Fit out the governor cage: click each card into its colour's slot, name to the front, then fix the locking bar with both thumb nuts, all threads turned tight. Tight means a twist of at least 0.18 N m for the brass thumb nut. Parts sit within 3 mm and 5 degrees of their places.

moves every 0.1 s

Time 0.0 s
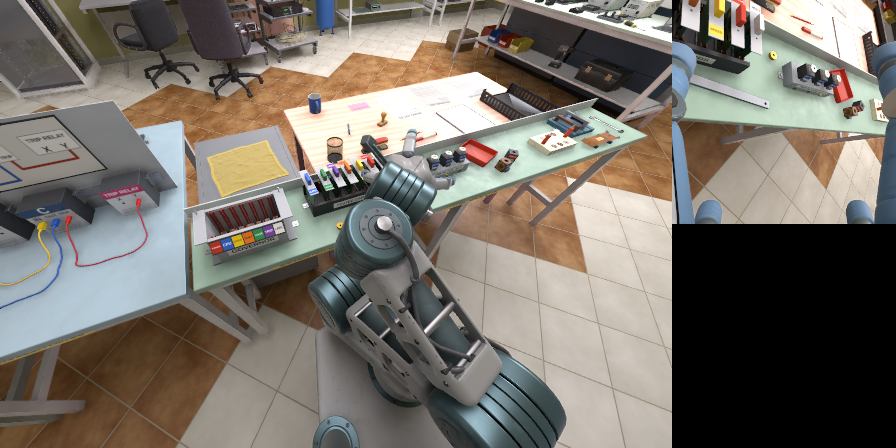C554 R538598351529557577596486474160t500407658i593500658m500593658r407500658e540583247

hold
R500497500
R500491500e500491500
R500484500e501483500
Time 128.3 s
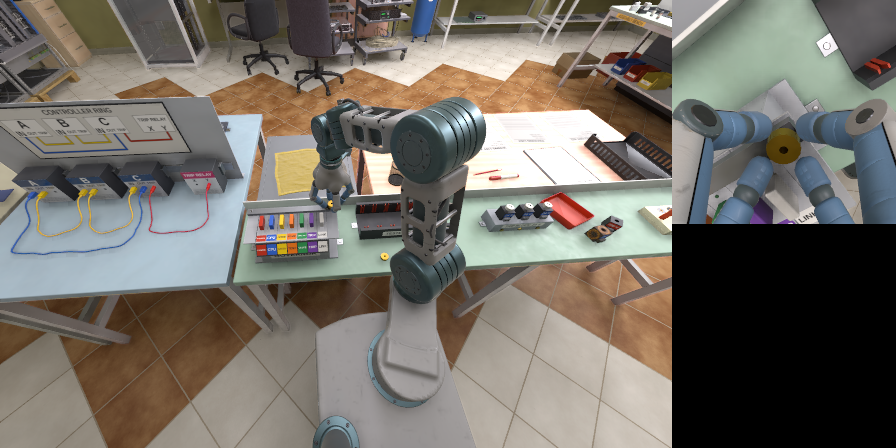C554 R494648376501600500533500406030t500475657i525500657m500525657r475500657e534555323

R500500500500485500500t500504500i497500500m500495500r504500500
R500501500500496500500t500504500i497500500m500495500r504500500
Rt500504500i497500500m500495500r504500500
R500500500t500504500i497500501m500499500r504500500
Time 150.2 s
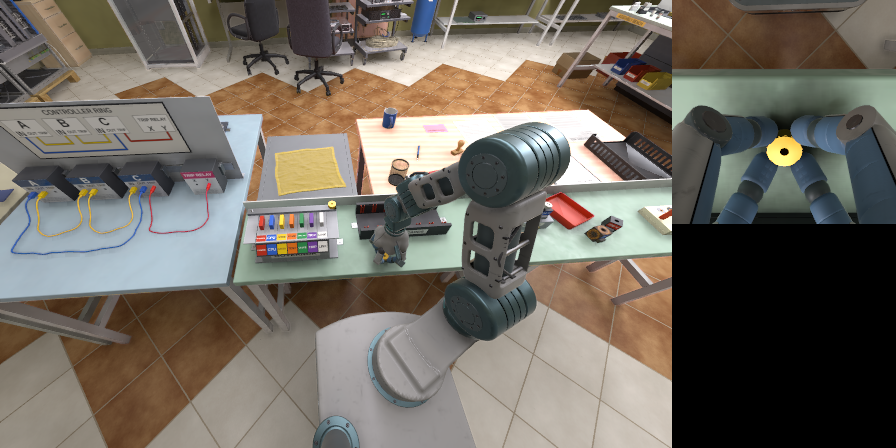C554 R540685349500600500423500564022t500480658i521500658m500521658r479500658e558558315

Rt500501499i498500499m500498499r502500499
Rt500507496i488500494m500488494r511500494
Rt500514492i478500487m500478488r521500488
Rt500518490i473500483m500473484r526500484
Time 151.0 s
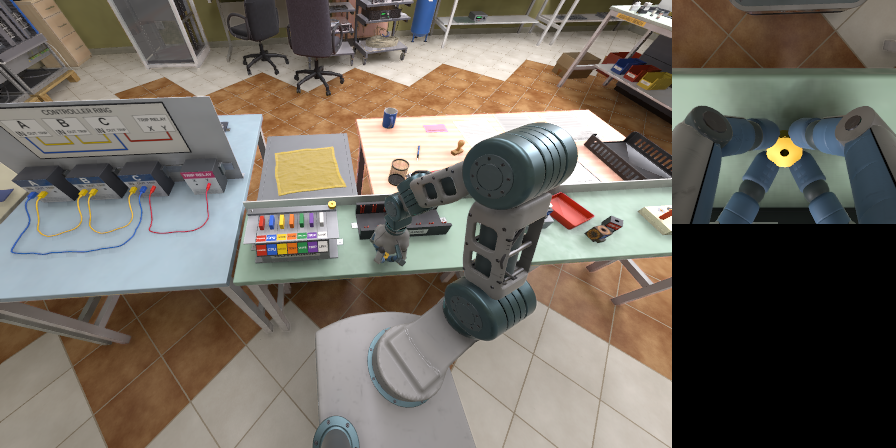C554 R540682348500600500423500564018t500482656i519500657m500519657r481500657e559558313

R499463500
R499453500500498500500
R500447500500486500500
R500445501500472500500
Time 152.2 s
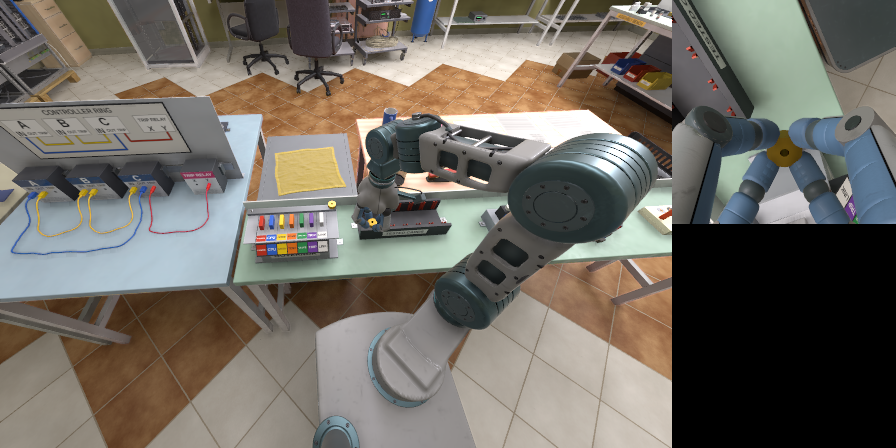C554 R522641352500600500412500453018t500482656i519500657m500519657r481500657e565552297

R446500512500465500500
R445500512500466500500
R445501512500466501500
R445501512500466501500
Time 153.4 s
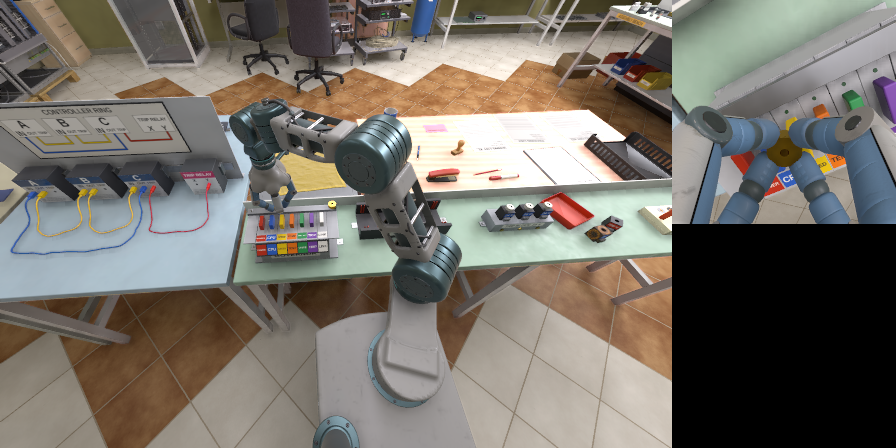C554 R451641366500600500545499411018t500482656i519500657m500519657r481500657e513565327

R448500512500472501500
R451500511501480500500
R461500508501490500500t500515492m500473483
R473500505501497501500
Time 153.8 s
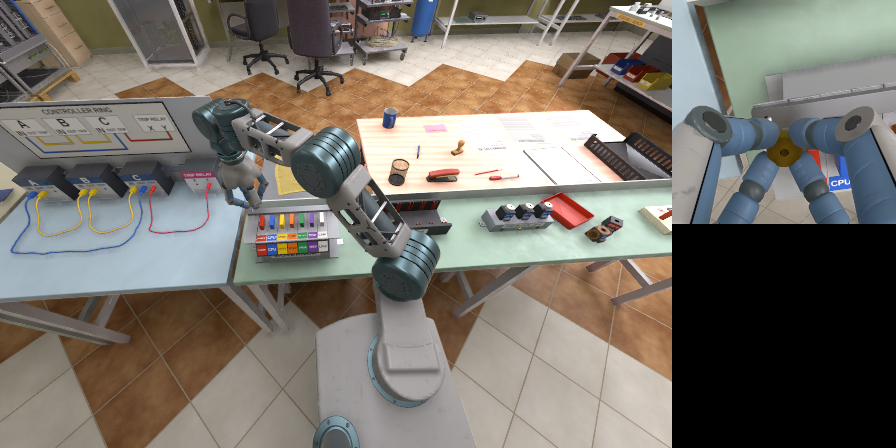C554 R432641370501600499566499425018t500482656i519500657m500519657r481500657e495573333

R488499503
R497499501
hold
hold
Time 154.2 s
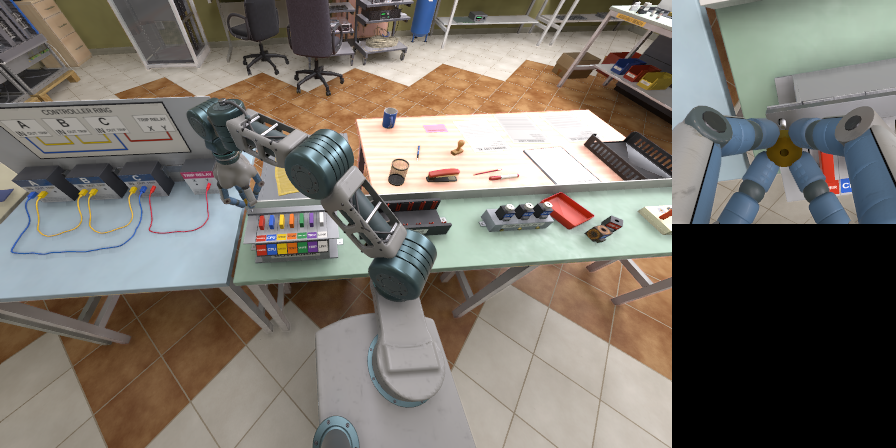C554 R430641370500600500565500424018t500482656i519500657m500519657r481500657e491574333

R499505500
R499510500
R499512500
R500511500
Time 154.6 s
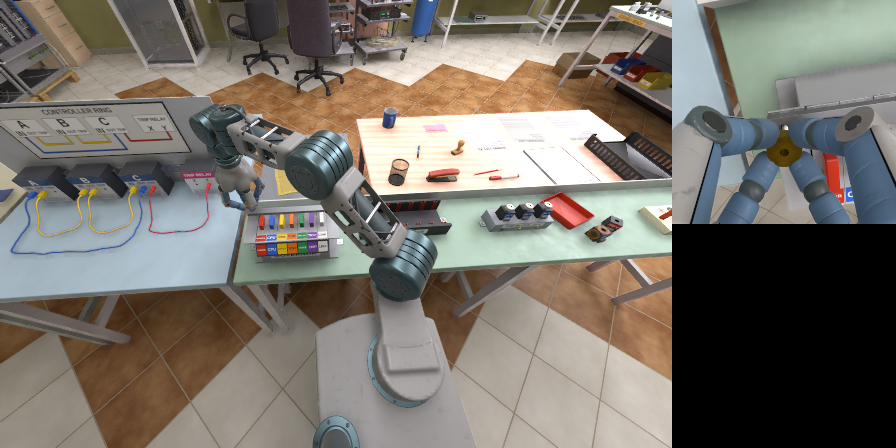C554 R429645370500600500565500424018t500482656i519500657m500519657r481500657e491575333

R501509501
R500506501
R500504500
R500503499
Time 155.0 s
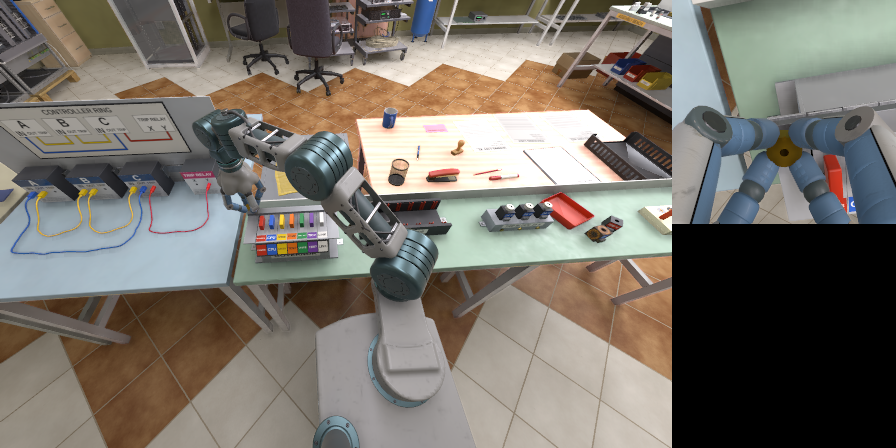C554 R429647371500600500565500424018t500482656i519500657m500519657r481500657e491576333

R500502498
R500503499
R500504500
R500504500
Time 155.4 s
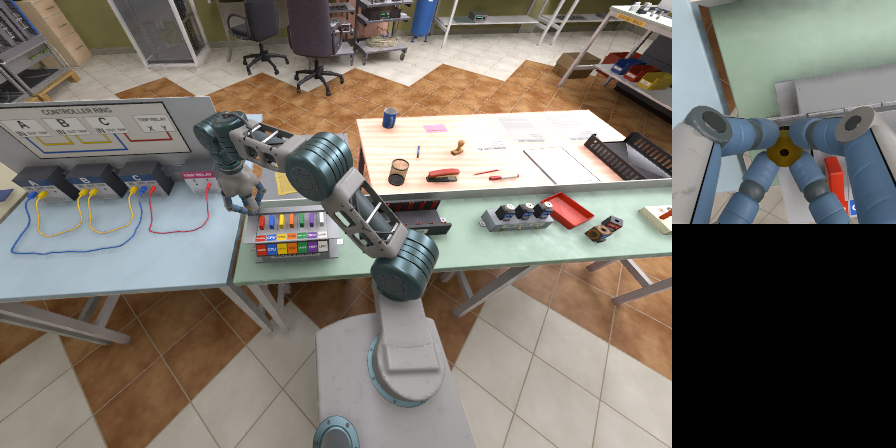C554 R429649370500600500565500424018t500482656i519500657m500519657r481500657e491576333

hold
R500501500
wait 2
R500501500500523500500e500503501
R500501500500546500500
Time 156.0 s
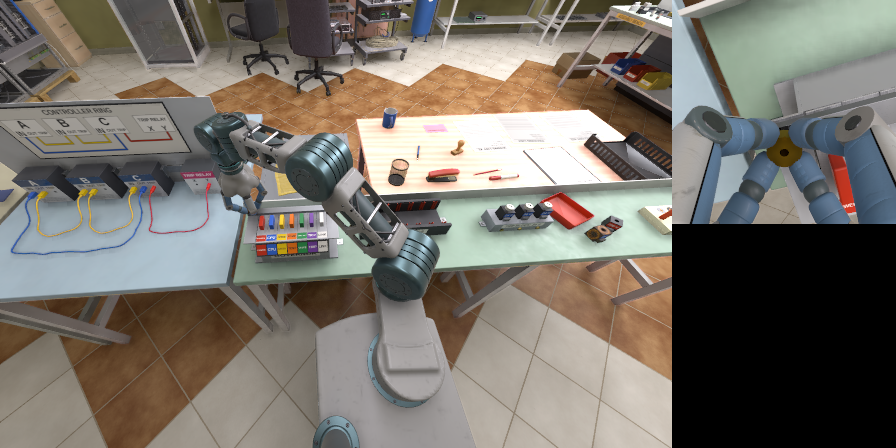C554 R429649370500600500547500412018t500482656i519500657m500519657r481500657e491577333

R500501500500556500500
R500501500500557500500
R500501500500557500500
R499501500500556500500
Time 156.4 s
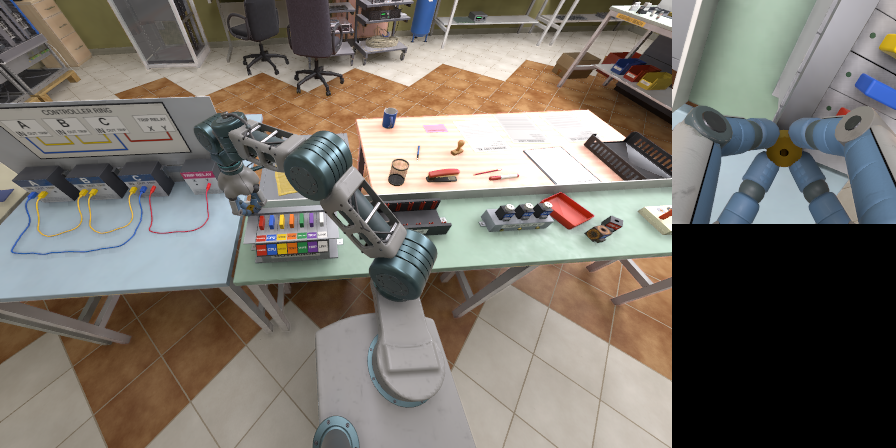C554 R429649370500600500466500406018t500482656i519500657m500519657r481500657e491575333

R499501500500556500500
R499501500500557500500
R499501501500557500500
R499501501500556500500e500500500
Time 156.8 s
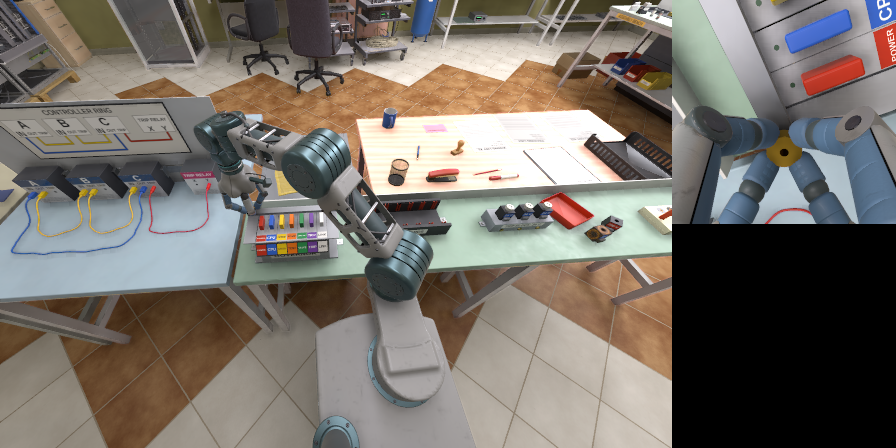C554 R429649370501600500407500463018t500482657i519500657m500519657r481500657e490574333

R499501501500556500500
R499501501500557500500
R499501501501557500500
R499501501501556500500
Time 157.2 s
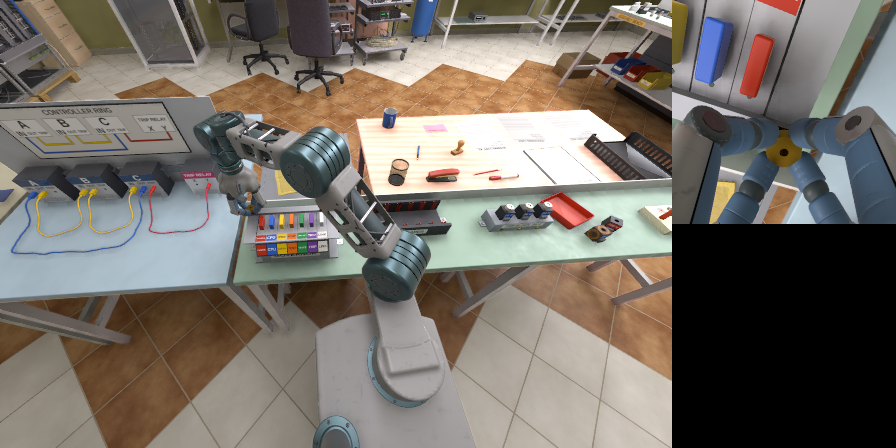C554 R429649370501600500410501544018t500481657i519500657m500519657r481500657e489573333

R499501501500556501500
R499501501500557501500e501499500
R499501501500557500500
R499501501500556500500
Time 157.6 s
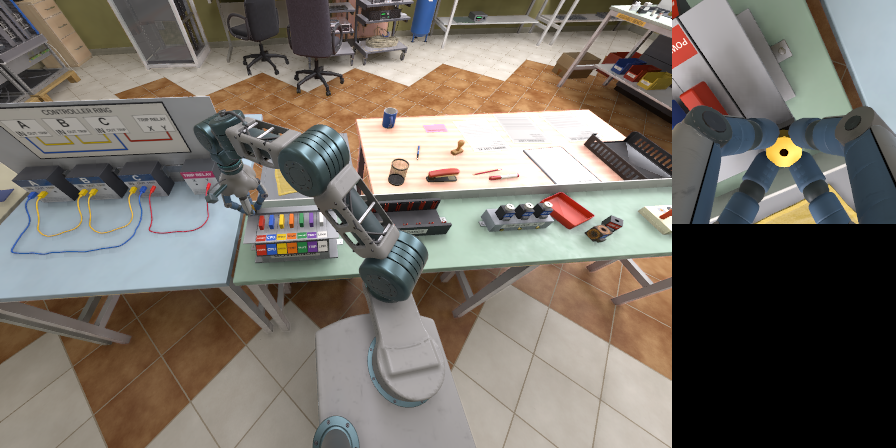C554 R429649370500600500472500596018t500481657i518500657m500519657r481500657e489572332

R500501501500556500500
R500500501500557500500
R500501501500557500500
R500501501501557500500e499499499
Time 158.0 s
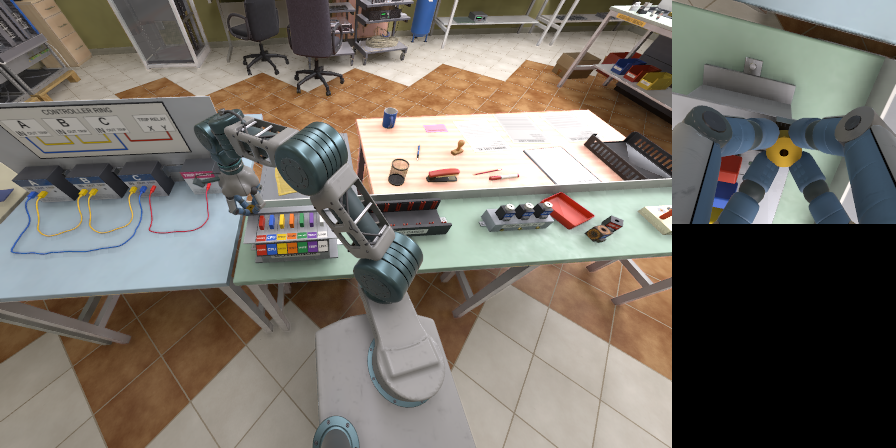C554 R429649370500600500553500585018t500482656i519500657m500519657r481500657e488570331

R500500501501556500500
R500500501500556500500
R500501501500557500500
R500500501500557500500
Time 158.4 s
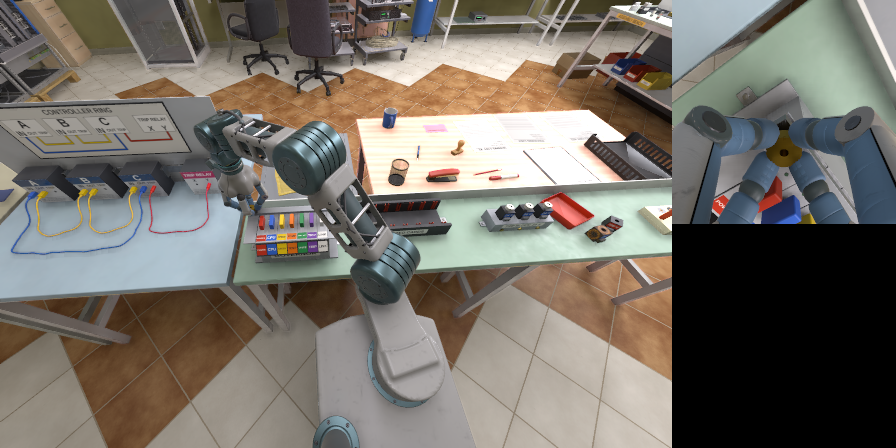C554 R429649370500600500599500517018t500482656i518500657m500519657r481500657e487569331

R500500500500557500500
R500500500500552500500t500512495i480499489m500480489r519499490
R500498500500530500500t500504498i493500497m500493497r507500497
R501496500500503500500t500499500i501500500m500501500r499500500
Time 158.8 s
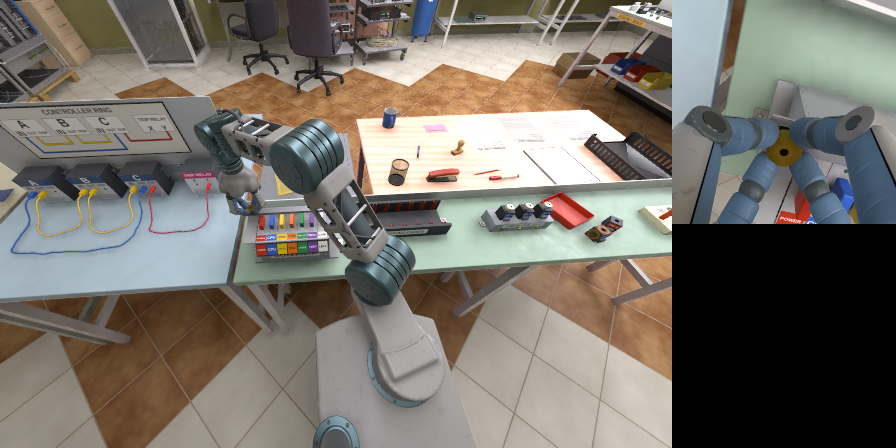C554 R430649370500600500592499461020t500481657i519500657m500520657r480500657e487568330

R501496500500475500500t500497500i503500500m500503500r497500500
R501496500501454500500t500495500i505500500m500504500r495500500
R501498500500445500500t500494500i506500500m500505500r495500500
R501500500500444500500t500494500i505500500r495500500e505505504
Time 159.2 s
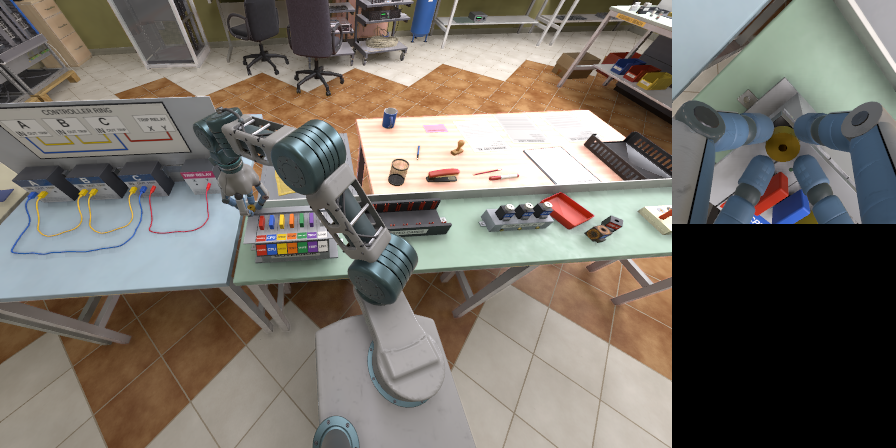C554 R430648371501600500597499525031t500475657i525500658m500525657r475500657e487568330

R500500500500443500500t500497500r497500500
R501500500500443500500r499500500
R499500499499443500500t500501500
R500500500499444500500
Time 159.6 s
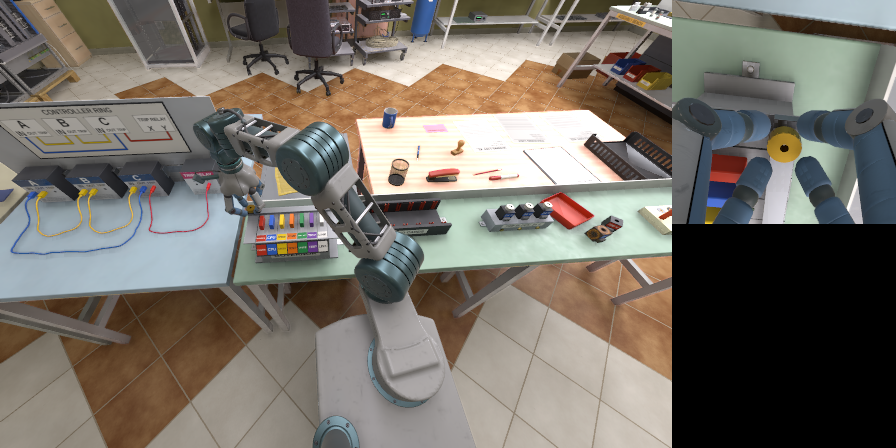C554 R430648370500600500545500589034t500473657i527500658m500526657r473500657e489570331

R501500501500444500500
R500500500500444500500
R499500499500444500500
R500500500500444500500
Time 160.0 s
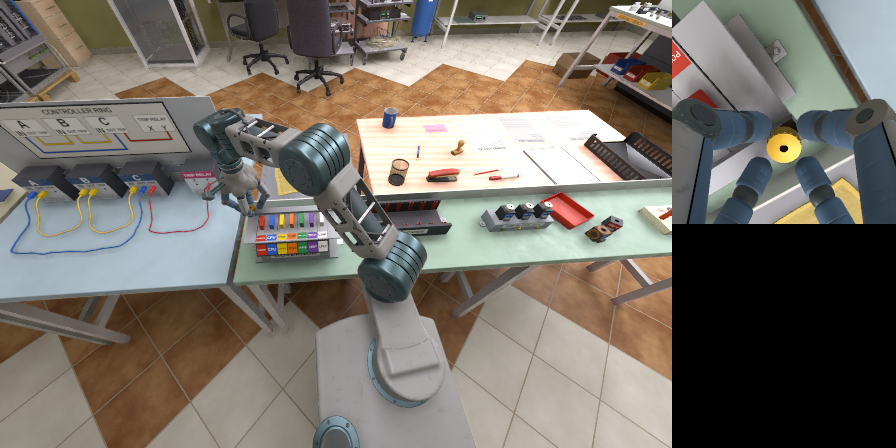C554 R430648370500600500464500593034t500474657i527500658m500526657r473500657e489571332

R501500500500443500500
R501500500500443500500e503506503
R500500500500444500500
R500500500500444500500
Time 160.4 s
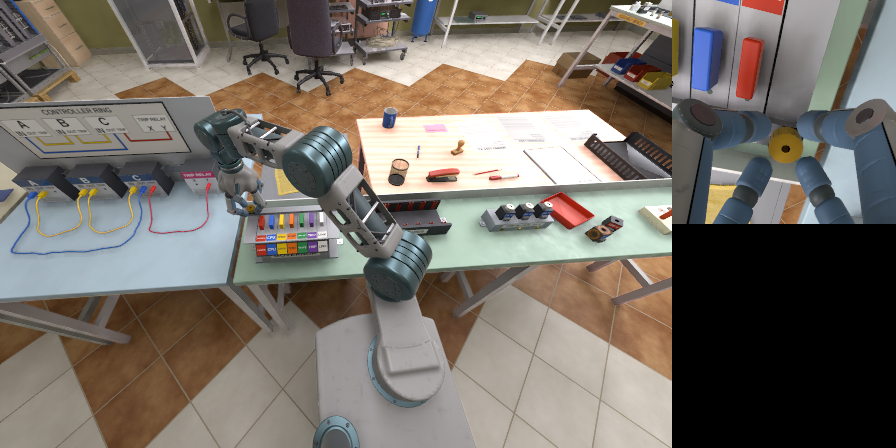C554 R430648370500600500407500536034t500474657i527500658m500526657r473500657e490573332

R499500500500444500500
R500500500500444500500
R501500500500444500500
R500500500500443500500
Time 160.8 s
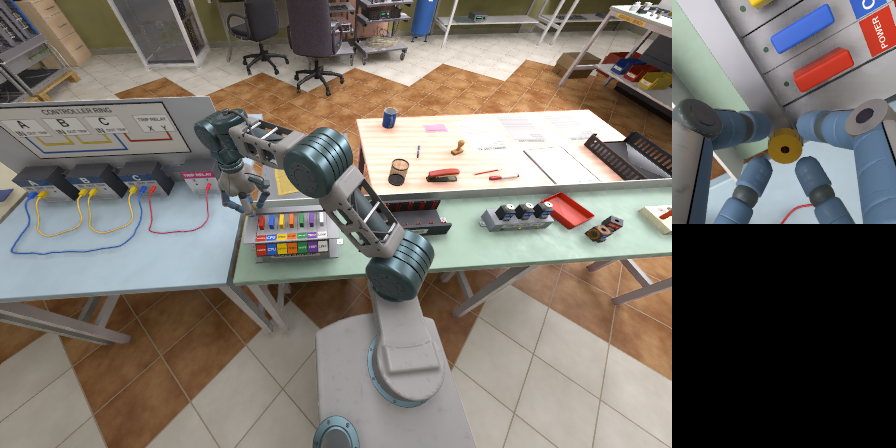C554 R430648370500600500411500455034t500474657i527500658m500526657r473500657e491574333

R500500500500443500500
R500500500501444500500
R500499500501444500500
R500499500500444500500
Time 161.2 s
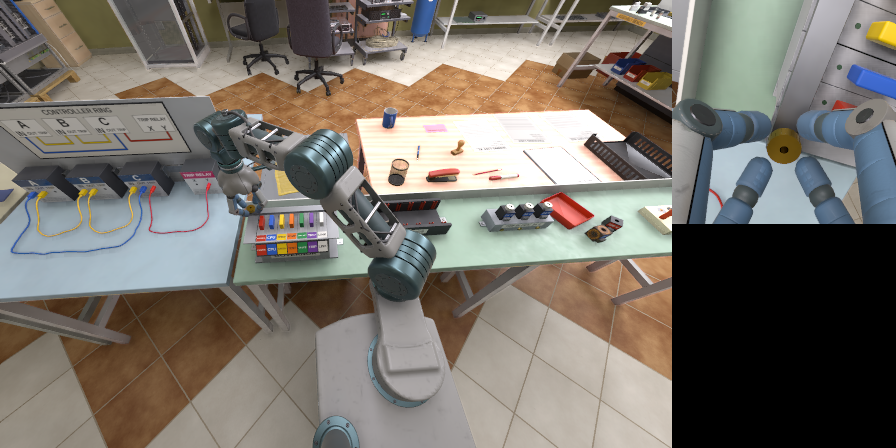C554 R430648370500600500474500403034t500474657i527500658m500526657r473500657e491574333

R500500500500444500500e501505502
R500500500500443500500
R501500500500443500500
R500500500500447500500t500504500i495500500m500495500r505500500
